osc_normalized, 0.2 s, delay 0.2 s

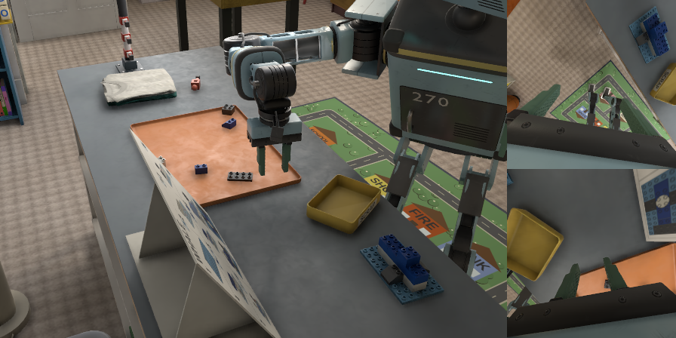R 527 -303 117, 1 1 -100, 67 -74 0, 43. L 428 204 236, 0 0 -100, 0 -100 0, 110. Base. Camera 1453 130 780, -74 -39 -55, -46 89 0

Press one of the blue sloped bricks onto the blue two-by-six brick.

[-0.082, -0.337, -0.001, -0.004, 0.002, -0.025, 0.21, 0.000, 0.000, 0.000, 0.000, 0.000, 0.000, -1.00, 0.000, 0.000, 0.000]
